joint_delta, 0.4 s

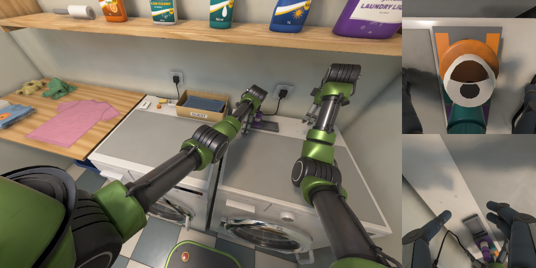R joints 7 58 75 -10 -94 -169, 757 -325 139, 0 0 -100, -92 38 0, 64, tips 0 -41 145, 12 40 146, -12 39 146. L joints -24 68 31 -14 -61 -158, 800 -67 3, 0 0 -100, 100 -8 0, 126, tips 0 102 128, 12 -102 129, -12 -102 129. Torso joints 427. Base. Camera 110 20 583, 66 19 -73, 27 -96 0

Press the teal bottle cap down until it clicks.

R500502494500503500501t500500500i500500500m500500500 L500506462498524507500t500501499i500499500m500500500 B500500500
